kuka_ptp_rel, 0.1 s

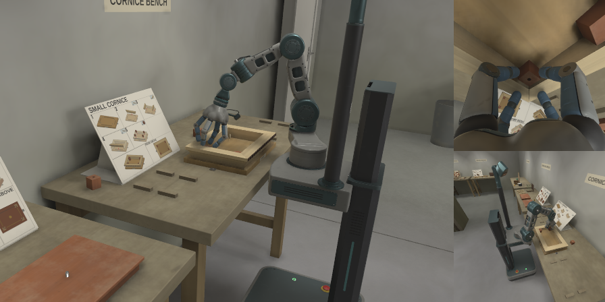R joints 67 -85 10 120 -11 34 -66, 479 19 85, 21 23 -95, -4 97 23, 58, tips 0 -39 157, 38 0 157, 0 38 157, -38 0 157. Torso joints 574. Base. Camera -207 1495 642, 35 -87 -34, -92 -39 5

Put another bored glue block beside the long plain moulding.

PTP_REL {A1 -0.21, A2 1.91, A3 -0.04, A4 -2.10, A5 -0.66, A6 2.81, A7 -0.88}
GRIP(50.0)
SET_thumb({thumb_x 0.0, thumb_y 2.5, thumb_z 0.0})
SET_index({index_x -2.7, index_y 0.0, index_z 0.0})
SET_middle({middle_x 0.0, middle_y -2.2, middle_z 0.0})
SET_ring({ring_x 2.6, ring_y 0.0, ring_z 0.0})
